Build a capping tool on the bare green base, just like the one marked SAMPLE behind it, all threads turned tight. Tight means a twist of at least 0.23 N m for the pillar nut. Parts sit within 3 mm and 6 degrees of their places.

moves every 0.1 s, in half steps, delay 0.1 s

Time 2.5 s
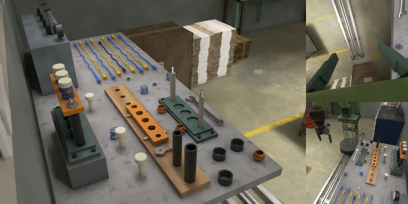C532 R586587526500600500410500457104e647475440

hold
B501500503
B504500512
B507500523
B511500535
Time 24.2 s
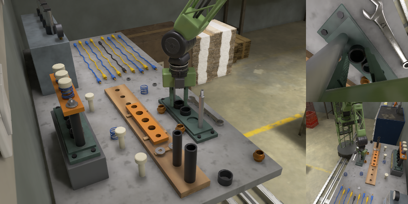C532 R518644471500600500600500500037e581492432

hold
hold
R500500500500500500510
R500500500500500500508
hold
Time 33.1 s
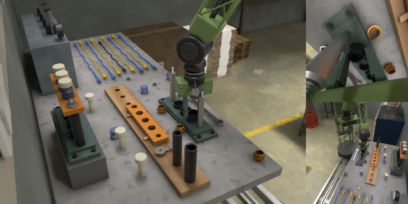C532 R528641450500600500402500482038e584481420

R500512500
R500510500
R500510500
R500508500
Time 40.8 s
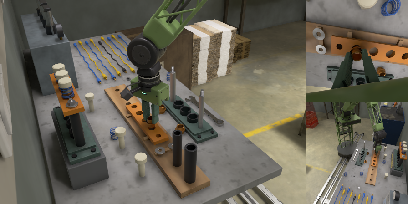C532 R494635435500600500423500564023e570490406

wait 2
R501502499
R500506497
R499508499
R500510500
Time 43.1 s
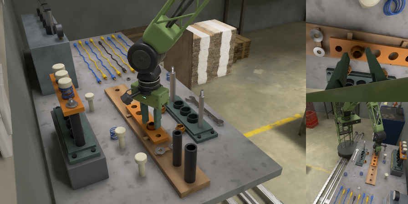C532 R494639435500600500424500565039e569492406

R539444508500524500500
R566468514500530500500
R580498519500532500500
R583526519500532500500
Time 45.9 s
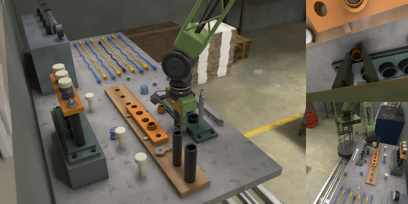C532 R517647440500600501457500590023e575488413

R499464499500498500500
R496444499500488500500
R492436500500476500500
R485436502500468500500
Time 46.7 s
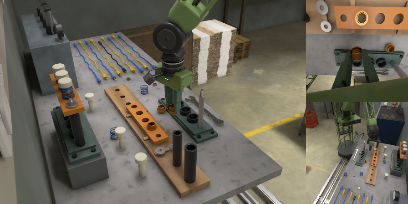C532 R511628440500600500433500574023e581478409

R443474512500462500500
R440486513500464500500
R440498513499464501500
R444514511499462501500
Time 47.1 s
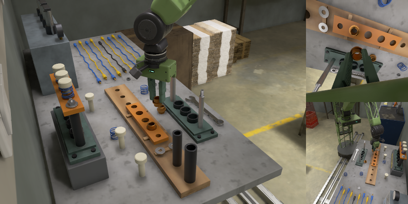C532 R498622443501600500413501550023e578481409

R451532509501462501500
R466548507501464501500
R480552504501468501500
R493544502500480500500
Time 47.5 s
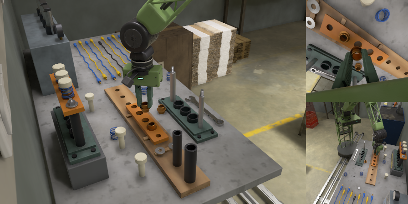C532 R489629445500600500403500524023e571491411

R499532499500490500500
R500516500
hold
hold
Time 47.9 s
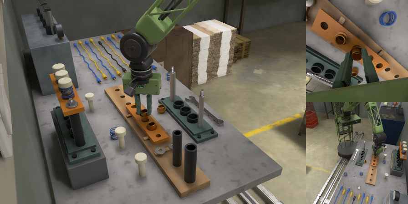C532 R488635445500600500401500517023e568495412

hold
R503500500
R504504501
R501506501
R500510500
R500512500
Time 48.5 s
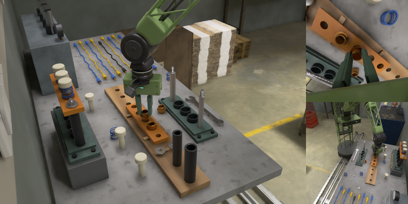C532 R488636445500600500401500517023e568495412

R500512500
R500510500
R500510500
R500512500
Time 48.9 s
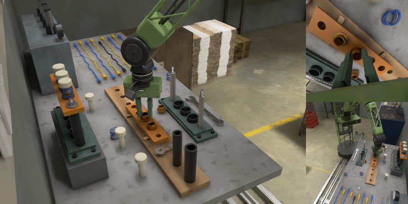C532 R489638445500600500401500517023e567497412

R500512500
hold
hold
R500500500500500500510
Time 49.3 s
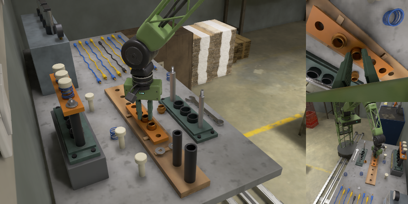C532 R489640445500600500401500517023e566498413

R500500500500500500508
R500500500
hold
R500500500500500500507
R500490500
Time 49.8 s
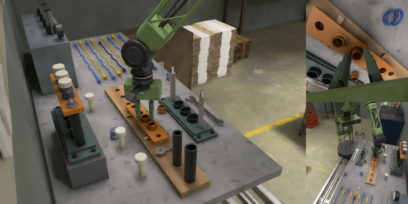C532 R489640445500600500401500517031e566498413

R500474500500502500500
R502454504500512500500
R506440511500524500500
R514438523500532500500
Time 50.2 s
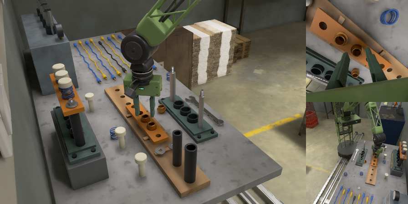C532 R489635446500600500402500521038e568495412

R523448537500536500500
R531468552500536500500
R535486562500536500500
R535508562500534500500
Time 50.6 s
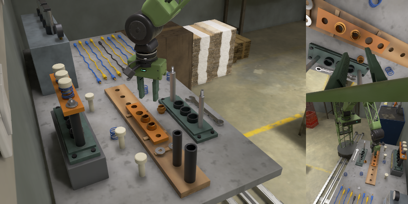C532 R493624453500600501411500545038e575488415

R534522561500534500500
R529536554500536500500
R523550543500536500500
R515560528500532500500
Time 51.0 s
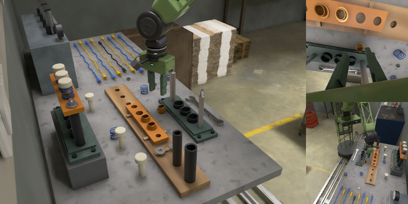C532 R500628466500600500426500567038e578490424

R509558517500528500500
R505548507500520500500
R501534501500510500500
R501518499500504500500
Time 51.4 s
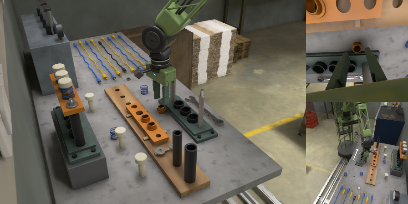C532 R503640471500600500441500581038e575497429

R500508500
hold
hold
hold
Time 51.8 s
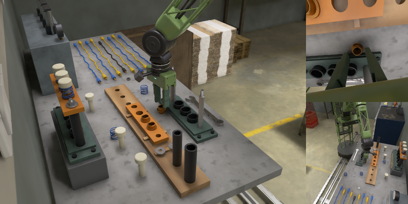C532 R503642471500600500442500582038e574498429

R500504500
R499508499
R497510500
R497510500
R500512500
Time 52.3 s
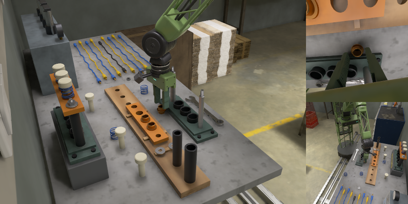C532 R502644470500600500442500582038e574499430

R500512500
R500512500
R500510500500500500477
R499508499
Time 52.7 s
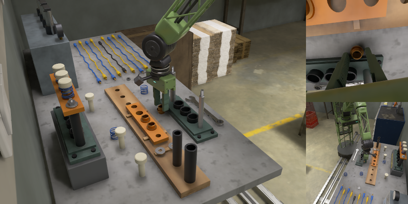C532 R502646471500600500442500582038e573501430

hold
R500502500
hold
hold
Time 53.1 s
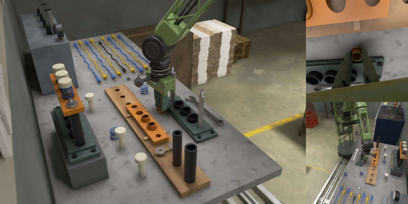C532 R502647470500600500442500582023e573502430

hold
R500502500500500500490
hold
hold
R500484500500496500500
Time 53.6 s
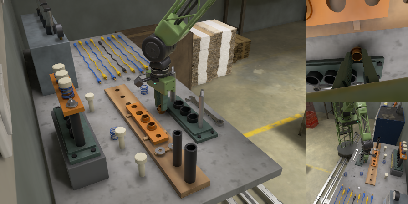C532 R502647470500600500442500582023e573502430

R499464499500490500500
R496444496500480500500
R491436495500470500500
R484436488500464500500
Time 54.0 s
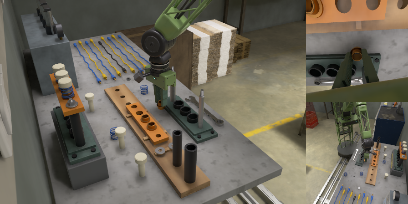C532 R502641470500600500436500577023e575498429

R475440483500462500500
R468448476500462500500
R462456473500464500500
R455464467500464500500
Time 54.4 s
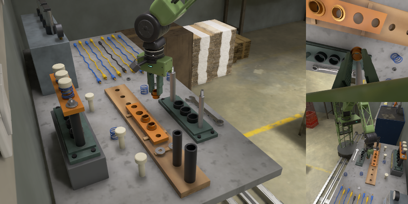C532 R497628466500600500417500556023e576492424

R450476463500464500500
R453500465500464500500
R459524471500464500500
R472546480500464500500
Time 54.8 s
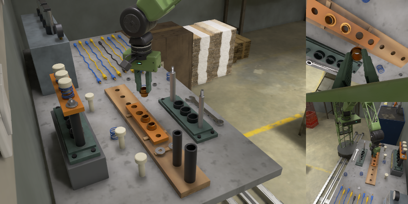C532 R487623459500600500405500532023e572493418

R485552489500468500500
R496544496499480501500
R499530499499490501500
R500512500
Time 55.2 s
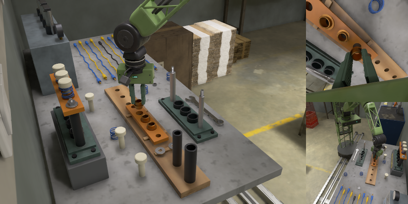C532 R483632456501600500401501511023e567500418

hold
R500502500
hold
R500500500
